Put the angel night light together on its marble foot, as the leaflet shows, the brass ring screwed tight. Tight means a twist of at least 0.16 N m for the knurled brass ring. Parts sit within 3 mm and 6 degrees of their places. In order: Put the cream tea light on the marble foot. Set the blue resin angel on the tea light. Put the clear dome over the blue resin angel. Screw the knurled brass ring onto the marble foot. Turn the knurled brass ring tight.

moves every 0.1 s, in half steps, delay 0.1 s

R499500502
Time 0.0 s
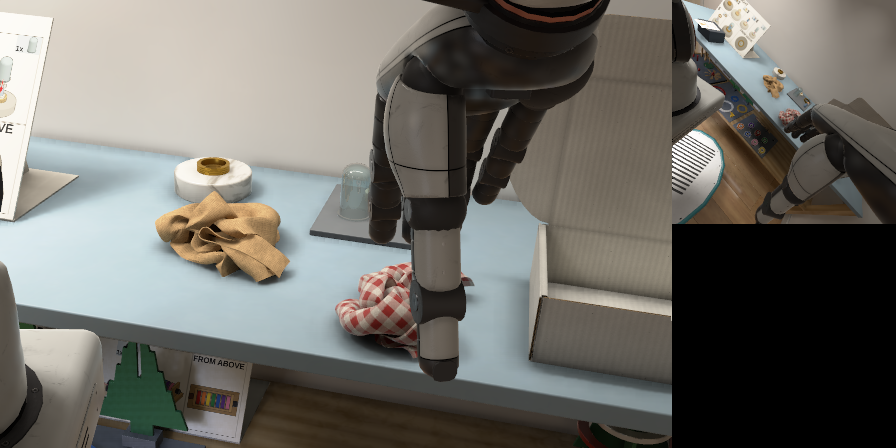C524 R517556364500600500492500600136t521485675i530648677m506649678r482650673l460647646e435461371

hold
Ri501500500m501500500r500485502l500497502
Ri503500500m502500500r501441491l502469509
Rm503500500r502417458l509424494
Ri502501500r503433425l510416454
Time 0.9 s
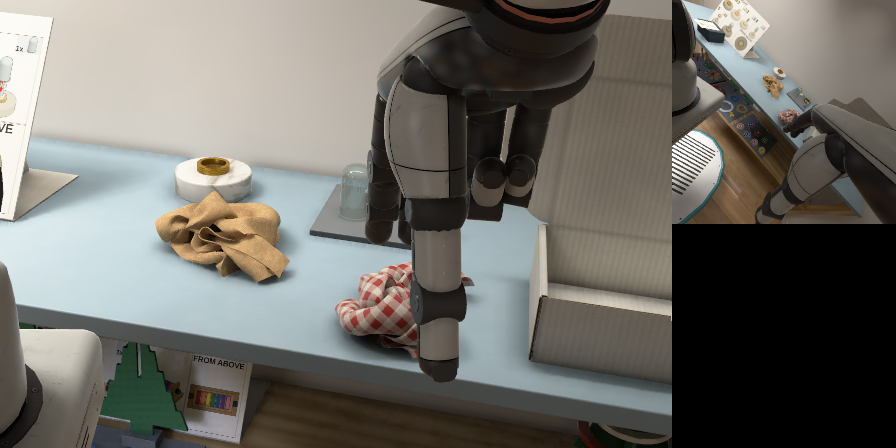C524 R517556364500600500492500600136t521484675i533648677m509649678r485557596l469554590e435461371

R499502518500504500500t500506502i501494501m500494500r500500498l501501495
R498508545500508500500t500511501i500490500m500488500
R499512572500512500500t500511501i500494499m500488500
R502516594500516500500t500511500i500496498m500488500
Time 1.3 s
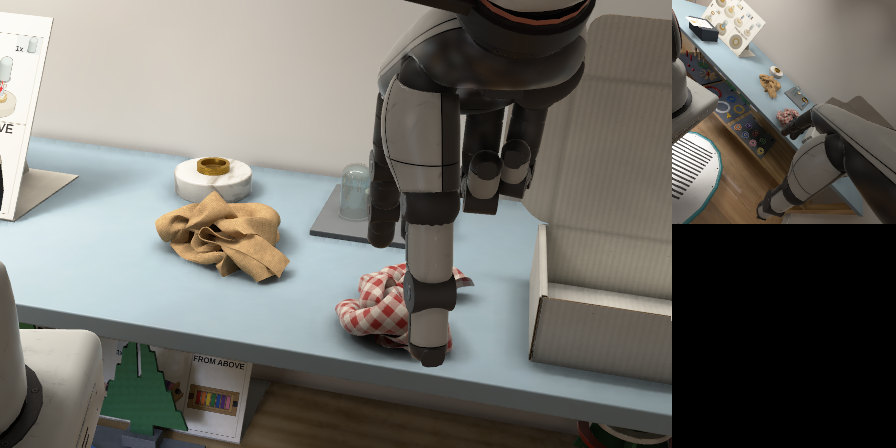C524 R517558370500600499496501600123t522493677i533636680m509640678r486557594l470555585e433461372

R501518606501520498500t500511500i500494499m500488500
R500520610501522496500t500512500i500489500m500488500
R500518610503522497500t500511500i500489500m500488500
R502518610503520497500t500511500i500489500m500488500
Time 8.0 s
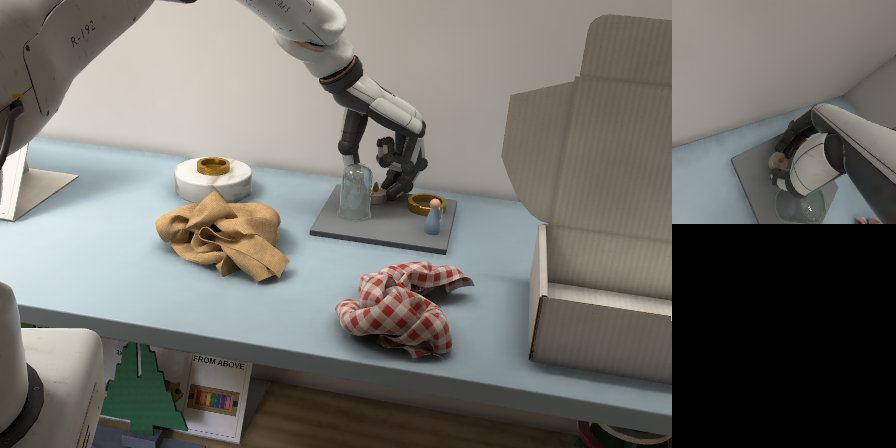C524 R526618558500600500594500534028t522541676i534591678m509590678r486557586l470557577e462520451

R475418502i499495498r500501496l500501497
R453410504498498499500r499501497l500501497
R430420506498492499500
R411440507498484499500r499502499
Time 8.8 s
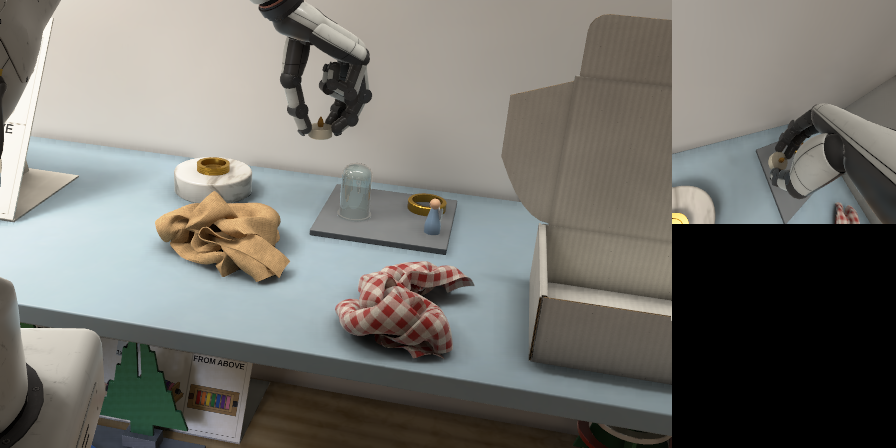C524 R499594561501600500589499545028t522541676i533591677m509590678r485560580l469559572e449502445

R388502509499488502500
R392506509499488502500
R395514507499486502500
R403524507499484502500
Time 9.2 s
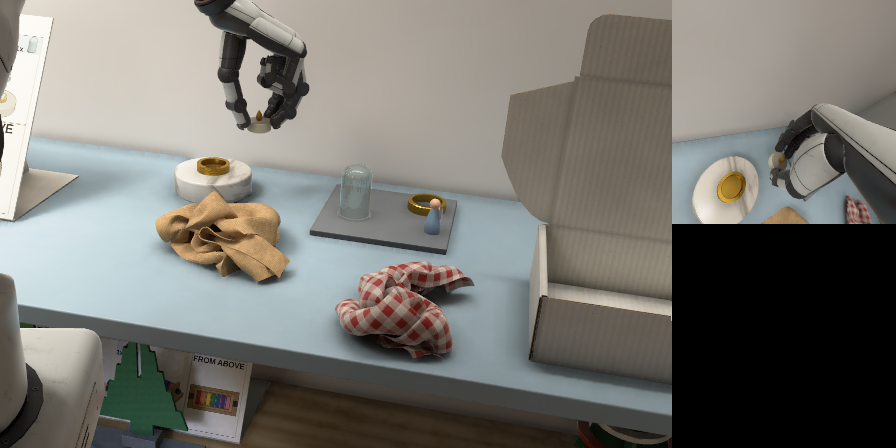C524 R476594564500600500585500553028t522541676i533591677m509590678r485560580l469559572e440498444

R435532503500484500500
R465534501499484502500
R488520499
hold
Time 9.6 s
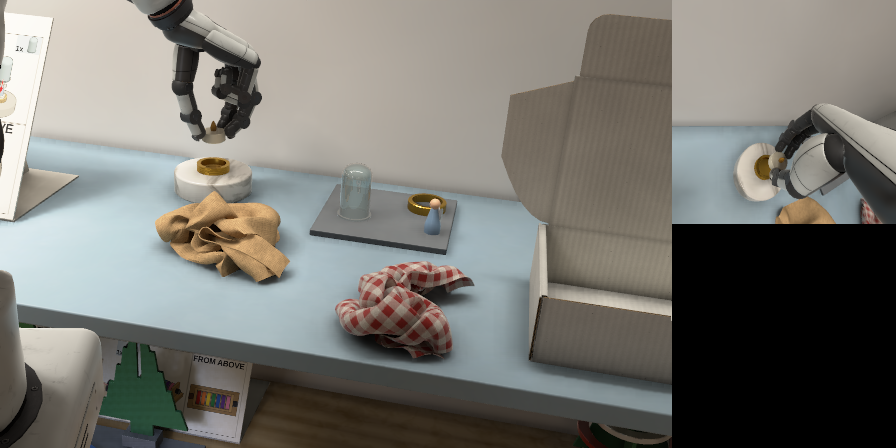C524 R460601565501600499578500563028t522541676i533591677m509590678r485560580l469559572e434499445

hold
hold
hold
hold
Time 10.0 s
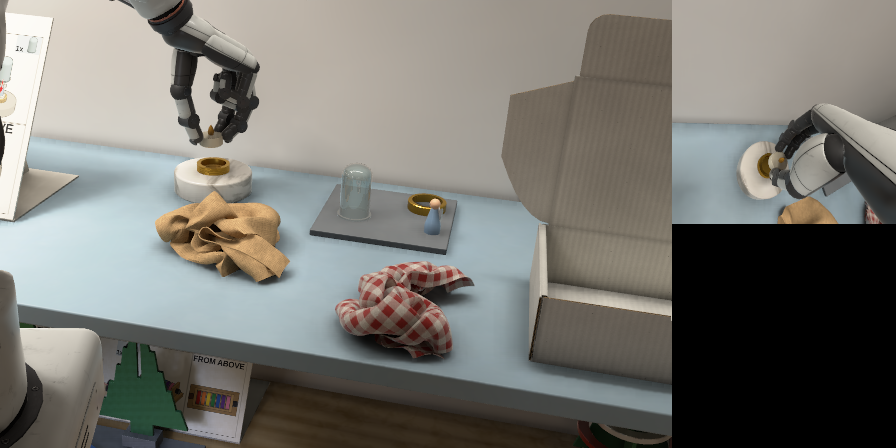C524 R460601565500600500577501563028t522541676i533591677m509590678r485560580l469559572e434499445

R501498498
hold
R502500499
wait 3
R502508501
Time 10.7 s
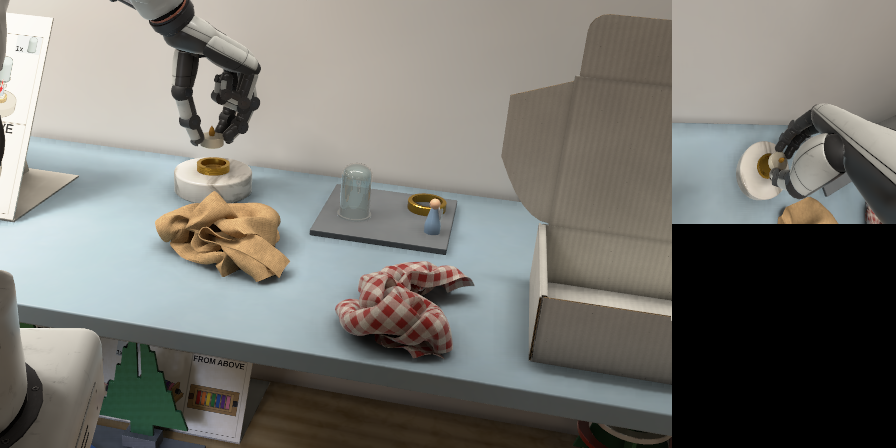C524 R460602565500600500577501563028t522541676i533591677m509590678r485560580l469559572e435499445

R504522501
R504530501
R504526501
R502518501
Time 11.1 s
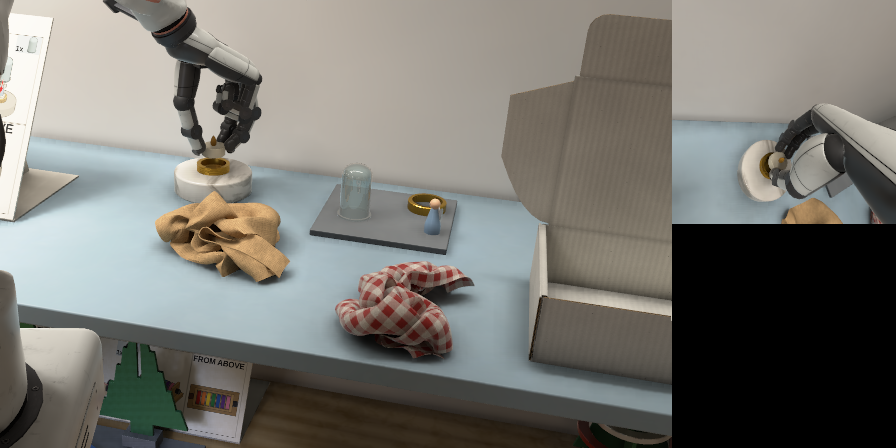C524 R461607566500600499577501563028t522541676i533591677m509590678r485560580l469559572e435501447

R501514498
R501510498
R501508498
R501504498
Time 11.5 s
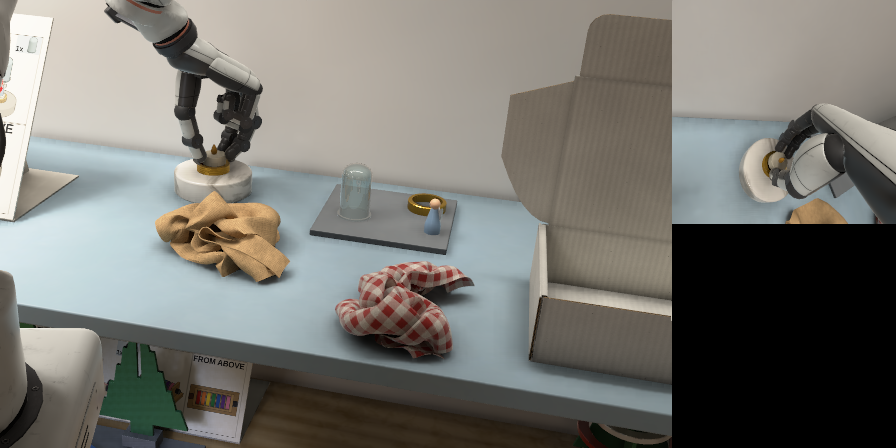C524 R461610566500600500577501563028t522541676i533590677m509589677r485560580l469559572e435503448

Rt500512497i500496499r500501499
hold
hold
R501498498
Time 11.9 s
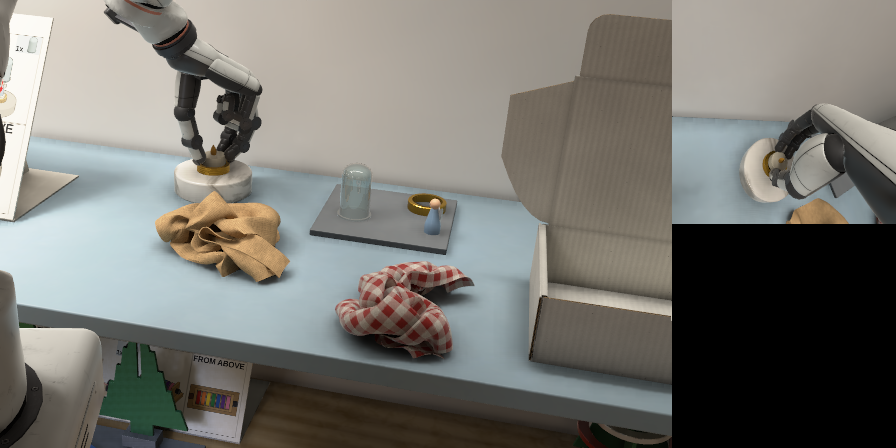C524 R461610566500600500577500563028t522540676i534590677m509589677r486561579l469559572e435503448

hold
hold
hold
R501498498
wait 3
Rt500509498i499497500m500497499
R501500498t500503500i500499500m500499500
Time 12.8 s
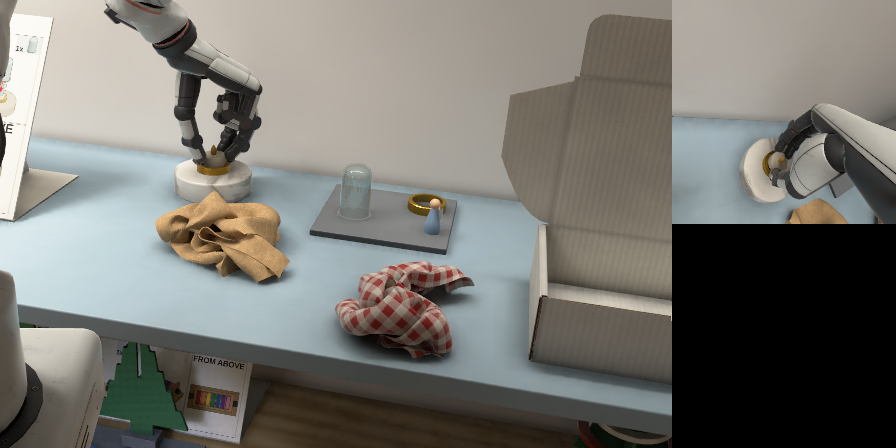C524 R461610566500600500577501563028t522540676i534590677m509589677r486561579l469559572e435503448

Rt500499500i500501500m500501500r501500500l499500500
Rt500499500m500501500
Rt500498500i500502500m500502500
Rt500498500i500503500m500503500r499500500l501500500
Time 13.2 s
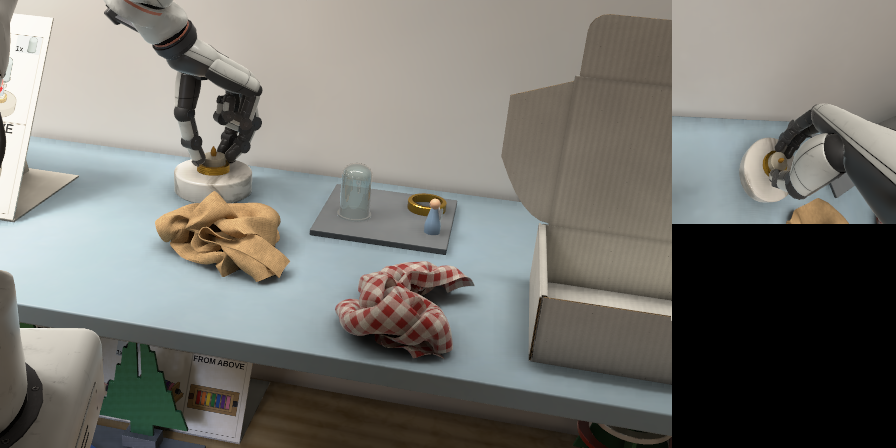C524 R461610566500600500577501563031t522539676i534591677m509590678r487561579l468559572e435503448

R501498498t500497500i500503500
Rt500499500m500505500r500497504l502497503
Rt500499500i500502500r500497509l502496505
Rr500497509l500499506
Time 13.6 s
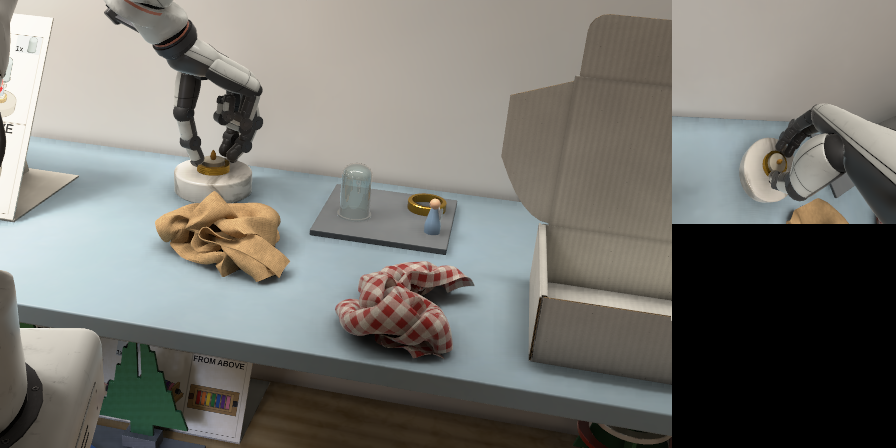C524 R461610566500600500577501563037t522536676i534595677m509594678r486560581l469558573e435503448

Ri500502500r500499504l500499505
Rr500500503
Rr500500503l501500502
Rl501500502
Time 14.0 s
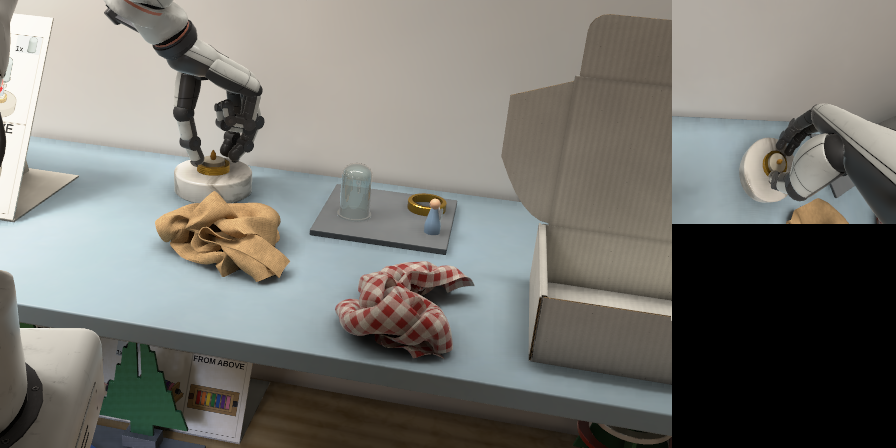C524 R461610566500600500577501563040t521536676i534597677m509597678r486557589l469555580e435503448

Rr500500503l501500502
R501492496l500500503
R505470495l500500503
R516446494
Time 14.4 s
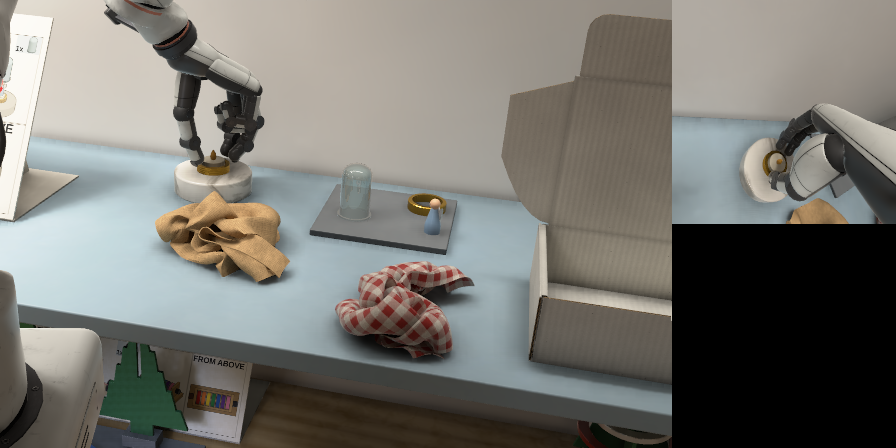C524 R461610566500600500577501563040t521536676i534597677m509597678r486557593l470555582e435503448

R541434484
R565440472500502500500m500501500
R586456463
R595472461500502500500
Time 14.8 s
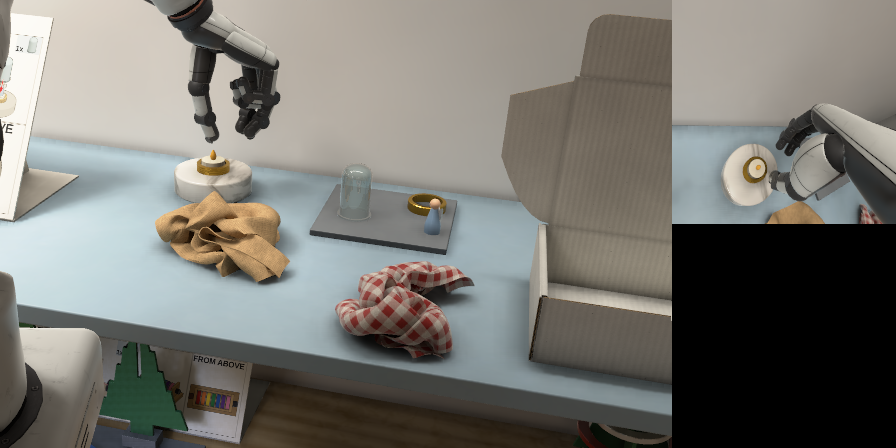C524 R469598563500600500578500563040t522536676i534597677m509597678r486557593l470555584e438496443

R598484460500504500500
R598490460t500499500i500501500
R598494458500502500500
R598498458500502500500
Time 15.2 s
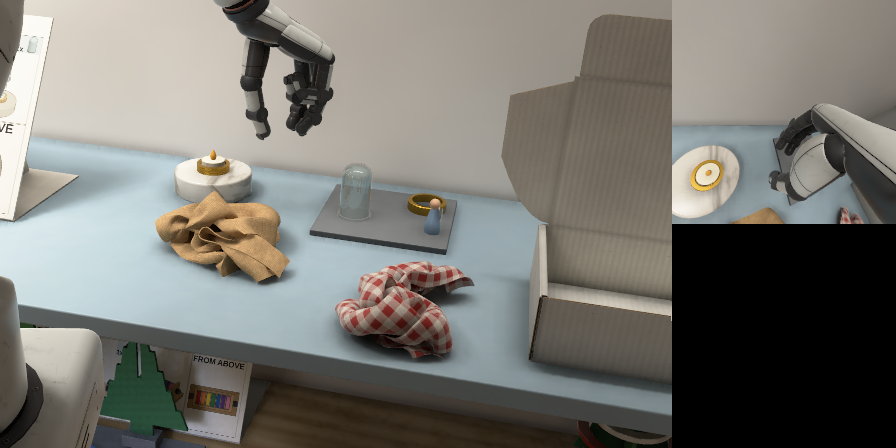C524 R490594555500600500579500561041t522536676i534597678m509598678r486557593l470555584e446491437

R598498460500504500500
R598498460m500501500
R600498458501502498500
R598500458501504498500
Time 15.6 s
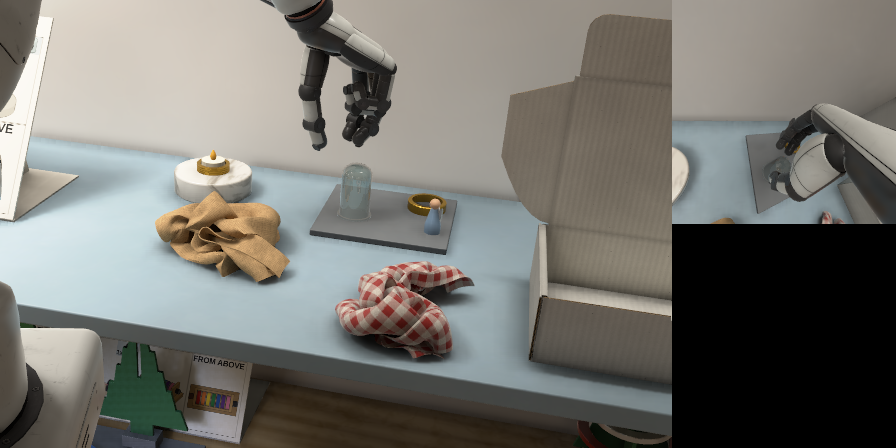C524 R511594546499600500580501560042t521535676i534598678m509598678r486557593l470555584e455489433

R596504459
R596508459t500499500i500501500
R591514462501502498500
R580522465501504498500
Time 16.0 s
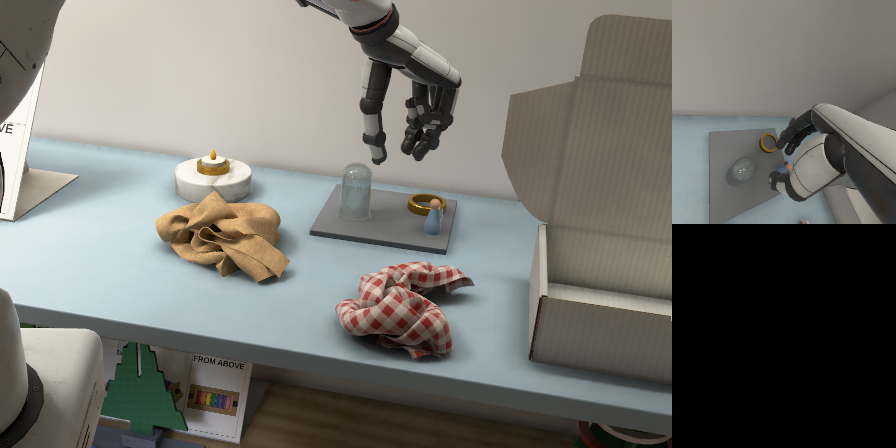C524 R533595537499600500581501559042t521535676i534598678m509599678r486557593l470555584e464491430

R552530477501504498500
R526530486501504498500
R508518494
hold
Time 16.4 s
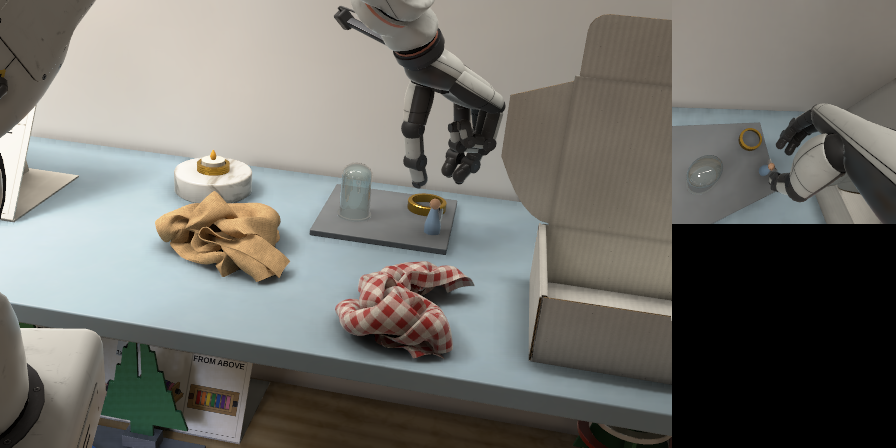C524 R545602532499600500582501557043t521534676i534599678m509599678r486557593l470555584e470495430

hold
hold
hold
R499498498
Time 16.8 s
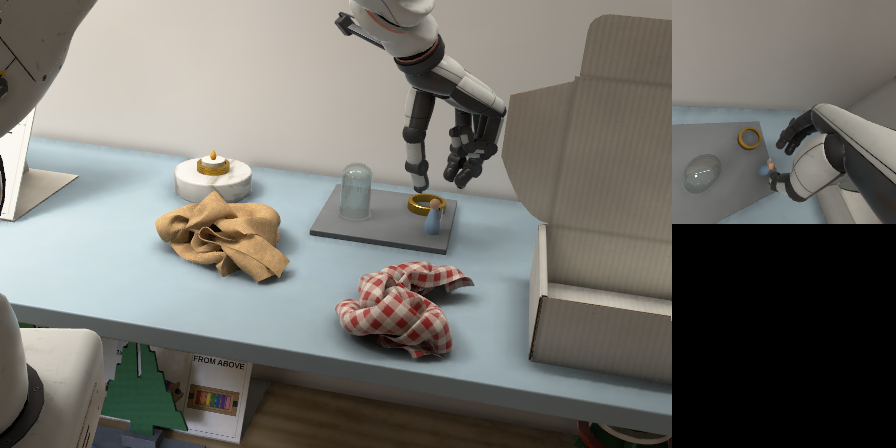C524 R546602532500600500582500557043t521534676i534599678m509599678r486557593l470555584e470495430

hold
R497498497
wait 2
R498498499
R496510499
R493526496
